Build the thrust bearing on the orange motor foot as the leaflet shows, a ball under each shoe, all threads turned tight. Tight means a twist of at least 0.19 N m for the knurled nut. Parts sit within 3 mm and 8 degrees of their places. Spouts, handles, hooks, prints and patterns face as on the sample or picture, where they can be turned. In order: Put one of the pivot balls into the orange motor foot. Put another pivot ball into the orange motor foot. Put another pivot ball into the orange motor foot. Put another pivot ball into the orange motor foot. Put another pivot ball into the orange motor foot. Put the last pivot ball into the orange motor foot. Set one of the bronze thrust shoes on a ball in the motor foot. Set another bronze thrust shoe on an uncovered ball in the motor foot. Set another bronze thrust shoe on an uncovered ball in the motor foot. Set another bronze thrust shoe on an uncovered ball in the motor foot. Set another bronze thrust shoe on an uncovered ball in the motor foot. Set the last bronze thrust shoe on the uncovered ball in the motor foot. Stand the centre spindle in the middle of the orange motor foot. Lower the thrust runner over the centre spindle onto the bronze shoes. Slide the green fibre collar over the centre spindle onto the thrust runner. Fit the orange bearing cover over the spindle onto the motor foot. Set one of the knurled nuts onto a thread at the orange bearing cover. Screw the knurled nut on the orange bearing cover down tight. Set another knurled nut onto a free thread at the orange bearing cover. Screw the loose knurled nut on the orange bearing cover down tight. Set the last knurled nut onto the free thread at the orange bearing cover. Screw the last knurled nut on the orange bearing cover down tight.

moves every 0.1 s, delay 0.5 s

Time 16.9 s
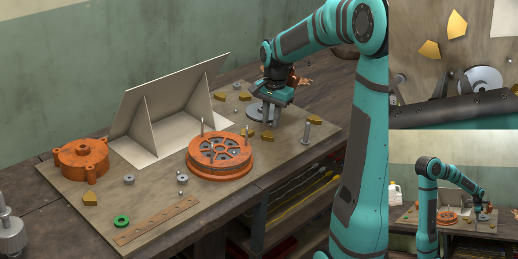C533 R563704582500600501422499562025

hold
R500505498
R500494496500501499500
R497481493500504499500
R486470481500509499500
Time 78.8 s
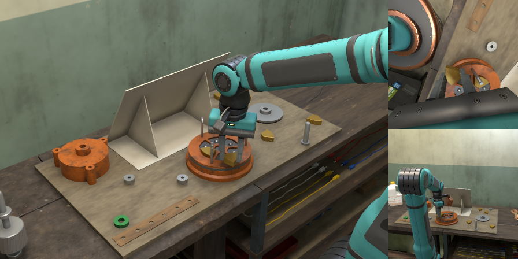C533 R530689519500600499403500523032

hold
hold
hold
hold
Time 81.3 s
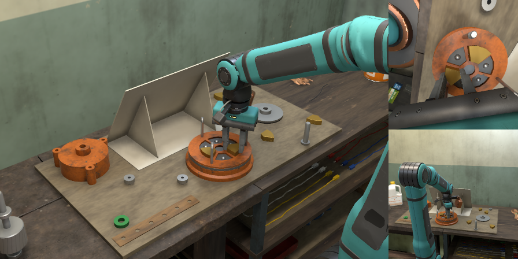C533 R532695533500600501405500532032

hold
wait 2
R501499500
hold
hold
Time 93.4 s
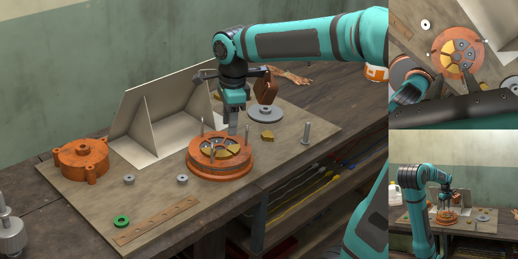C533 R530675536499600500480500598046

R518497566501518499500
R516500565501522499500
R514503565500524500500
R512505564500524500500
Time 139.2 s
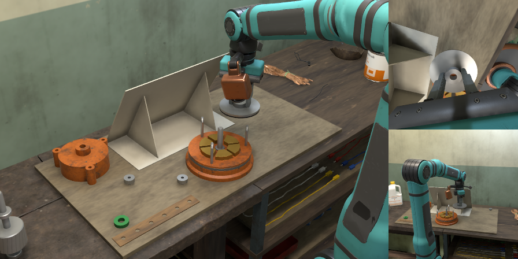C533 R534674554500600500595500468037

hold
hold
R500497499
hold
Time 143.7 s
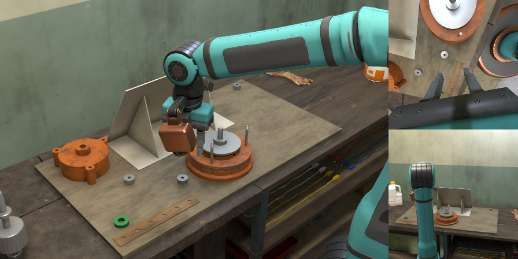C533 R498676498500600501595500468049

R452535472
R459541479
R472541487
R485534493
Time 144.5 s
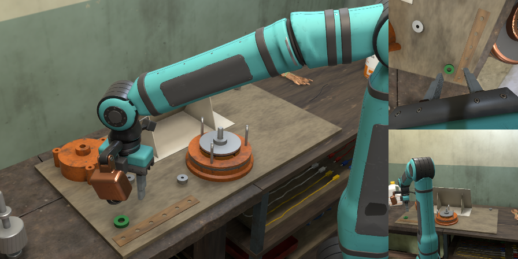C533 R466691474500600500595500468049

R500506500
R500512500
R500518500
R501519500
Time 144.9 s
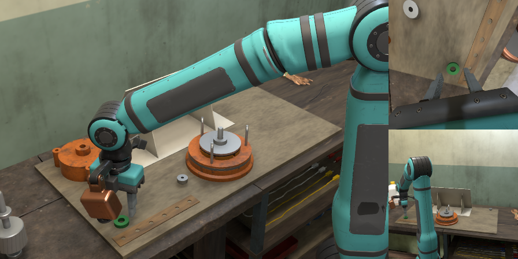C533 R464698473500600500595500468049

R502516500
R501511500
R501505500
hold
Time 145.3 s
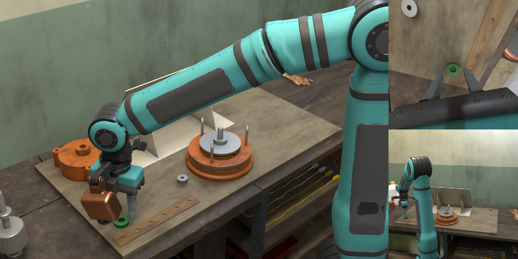C533 R463700473500600499595500468049

hold
hold
hold
hold
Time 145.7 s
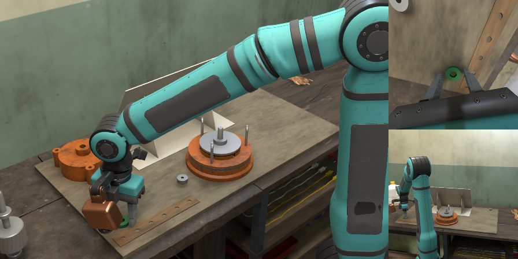C533 R463706473500600499595500468049

hold
R502500500
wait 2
R501500500500500500460
R501500500500500500460
R501500500500500500460
R501499500500500500490
R501494500500500500490
R502483501500500500490
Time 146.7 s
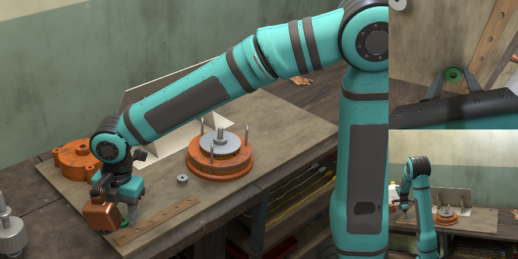C533 R463706473500600499595500468047

R507469506
R515456515
R525452525
R534455534
R539463540
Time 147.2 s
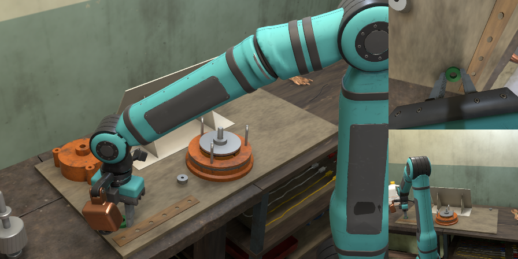C533 R463706473500600499595500468034

R543469543
R545475545
R547479547
R547482548
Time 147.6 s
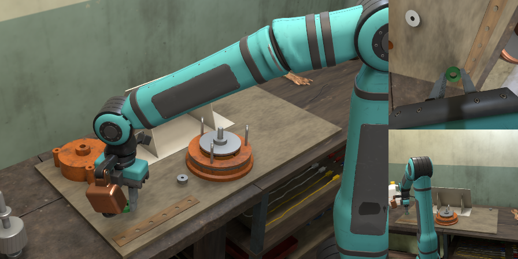C533 R468692478500600499595500468034

R548485549
R548487548
R548489549
R548491549
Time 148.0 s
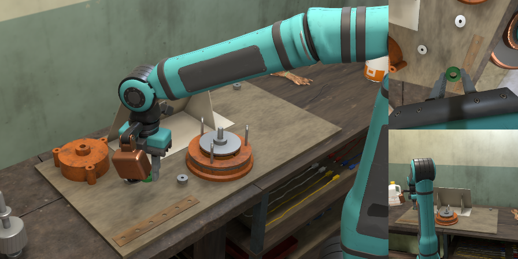C533 R482682493499600499595500468034

R548493549
R548495549502499499500
R548498548
R542501543
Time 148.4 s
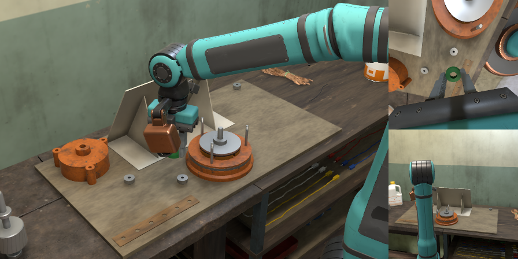C533 R497678509499600498595500468034

R533504533
R521505522
R511504511
hold
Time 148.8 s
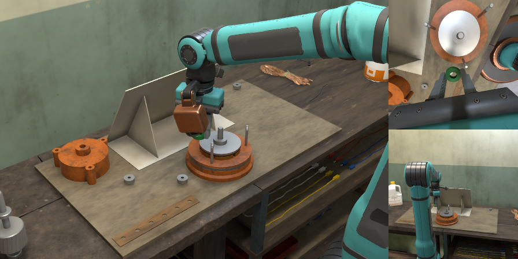C533 R512675525499600499595500468033

hold
hold
hold
hold
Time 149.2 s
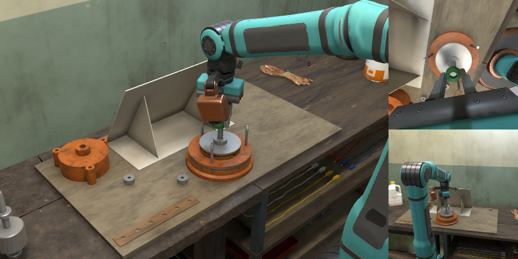C533 R522677536500600500595500469033

R500499499
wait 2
R500501499499500500500
R499503499
R499505499
R500508499
R501511499
R501516499
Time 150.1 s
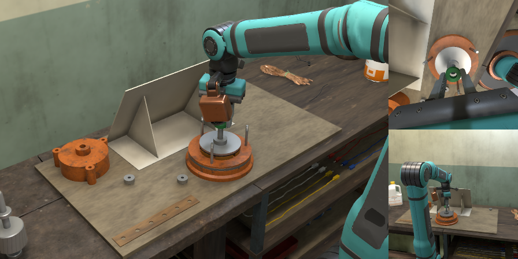C533 R523677536500600500595500469033

R501517500
R501517500500500501500
R501513499
R501509499
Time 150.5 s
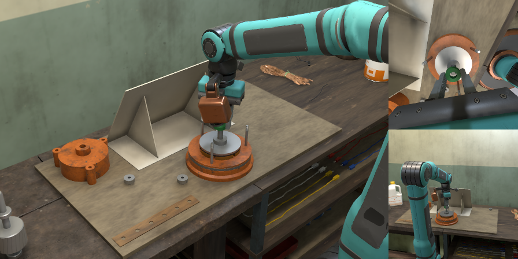C533 R522679536500600499595500469033

hold
hold
R500500500
hold
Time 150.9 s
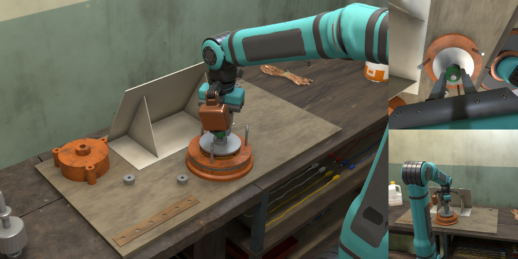C533 R523685536500600499595500469033

hold
R501499499500500500514
hold
hold
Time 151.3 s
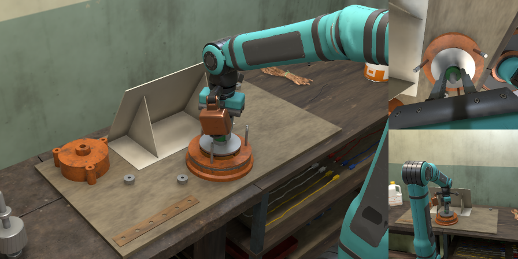C533 R523687536499600499595500469033

hold
hold
hold
R500488499500500500505
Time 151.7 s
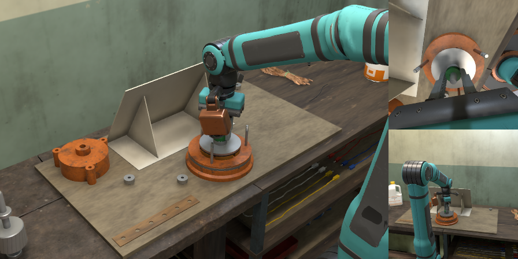C533 R523687536500600499595500469046

R499476498
R495460493
R488453485
R476456474
R464466466
R452477463
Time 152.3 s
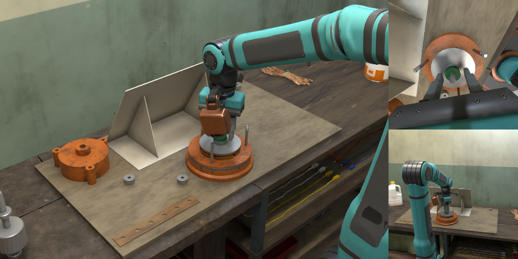C533 R523684536500600499595500469052

R446485464
R440490469500500500500
R438494473
R435496479
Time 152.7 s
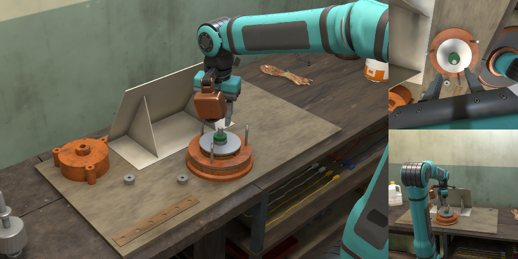C533 R516670529500600499595500469052

R434497484
R433499489
R432500494
R432502499
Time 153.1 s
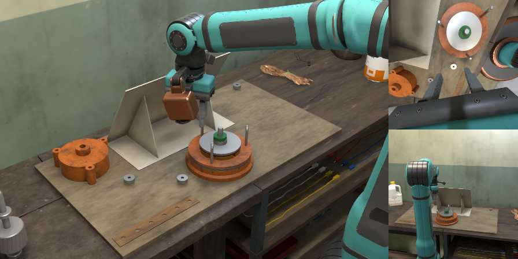C533 R498666519500600500595500468052

R433503504
R434506510
R436508515
R438513521
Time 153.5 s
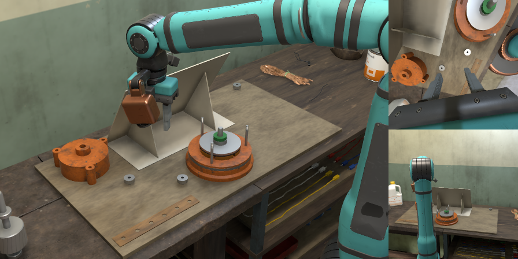C533 R476666514501600500595499468052

R442518525
R450526528
R459533528
R473534521501500501500
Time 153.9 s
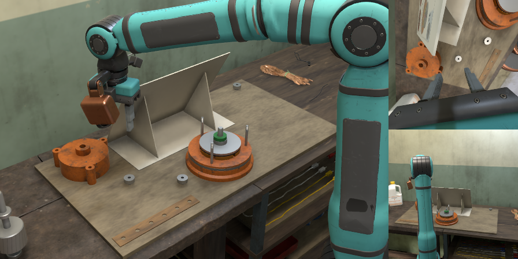C533 R453667516501600499595499468052

R486529513
R495517505
hold
hold
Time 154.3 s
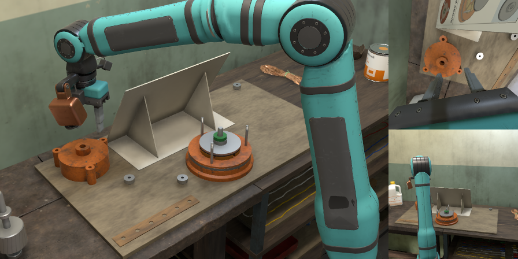C533 R435675525501600499595499468052

R501499500
hold
hold
hold
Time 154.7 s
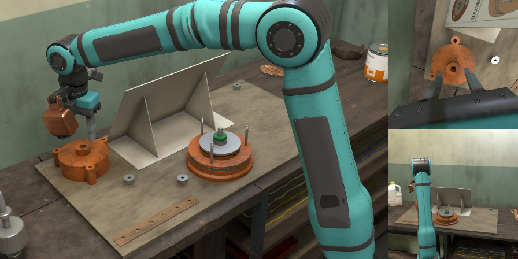C533 R431683528500600500595500468052

hold
R502498500
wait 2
R502506500
R501515499
R501523499
R501525499
R501520499
R501514499
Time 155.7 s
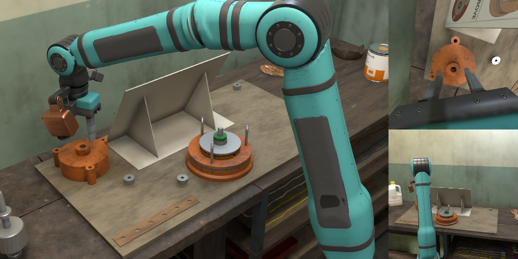C533 R431684528500600500595500468052

R501507499
hold
hold
hold
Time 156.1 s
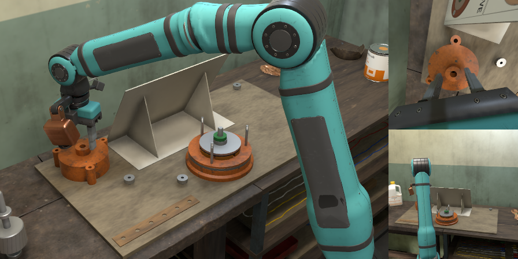C533 R431692528500600500595500468052

R501499500500500500460
R501499500500500500460
R501499500500500500460
R501498500500500500490
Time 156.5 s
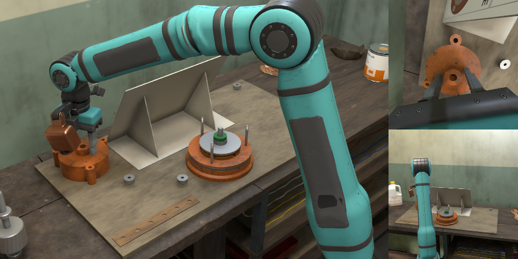C533 R431694528500600500595500468052

R501497500500500500490
R502488500500501500490
R503476497500502500500
R507459489500505500500
R513448478500508501500
R522445467500510501500
R530450460500511501500
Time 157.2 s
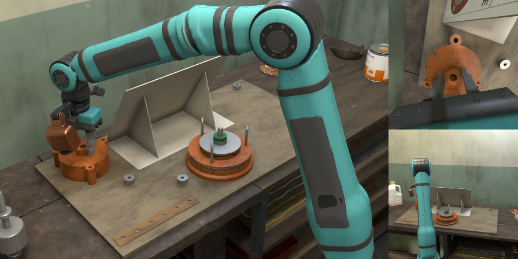C533 R431694528500600500595500468039

R538459458500511500500
R545467459500511500500
R551473463500511500500
R557477468499511500500
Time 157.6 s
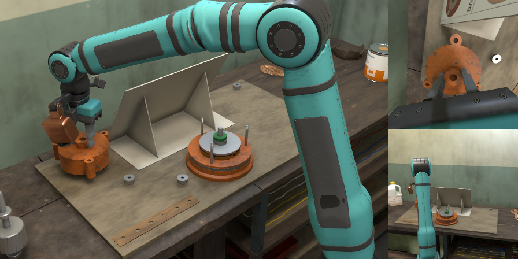C533 R434682524500600500593500462039

R561480475499511500500
R564483481499511500500
R566485488500511500500
R568487494500511500500
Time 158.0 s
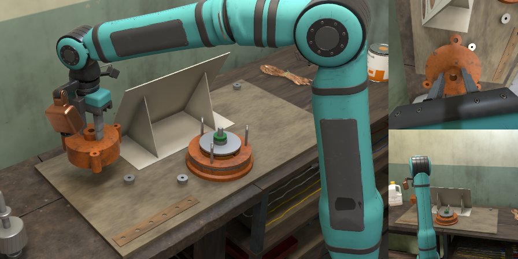C533 R446670510500600500587500451039

R568488502500511500500
R568489508500511500500
R566491515500511500500
R565492522501512500500
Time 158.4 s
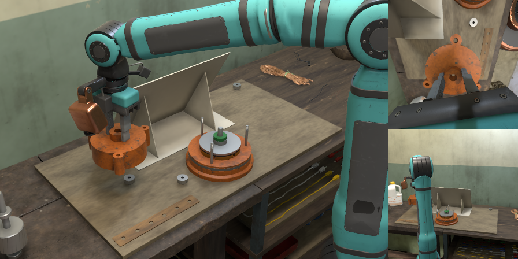C533 R466665502500600499580500440039

R562494529501512500500
R558495536500512500500
R553497542500511500500
R547499548500511499500
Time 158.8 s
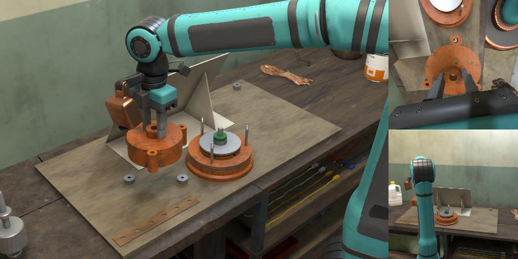C533 R488662503499600499572500431039

R541501553501511499500
R533503555501511499500
R524506547501509500500
R515507535500506500500
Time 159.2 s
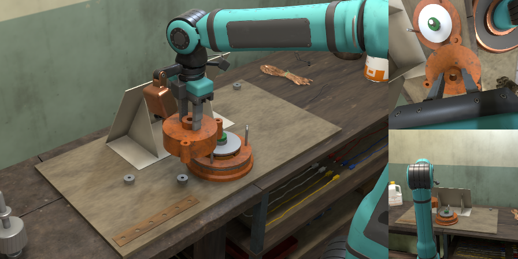C533 R507661512499600499562500421039

R508505519500503500500
hold
hold
hold
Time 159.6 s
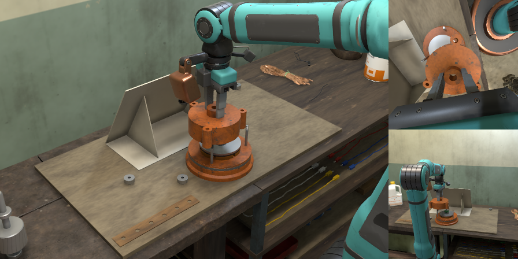C533 R520662529499600499552500414039

hold
hold
hold
R500497500
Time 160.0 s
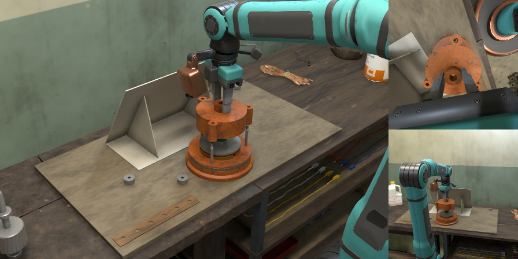C533 R523665536499600499548500412039

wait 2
R500498499501501500500
R500500499
R500502498
R501504499
R501506499
